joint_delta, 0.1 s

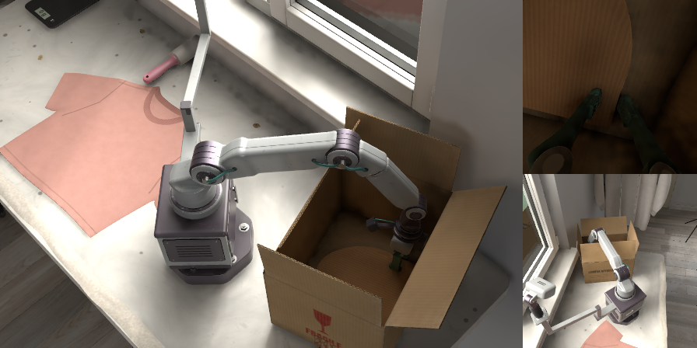R joints 6 70 76 -4 40 24, 469 -62 25, -11 -3 -99, 46 88 -7, 28. Camera 304 -1025 1685, -9 59 -80, 100 3 -8

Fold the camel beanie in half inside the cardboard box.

R500504504508492493492
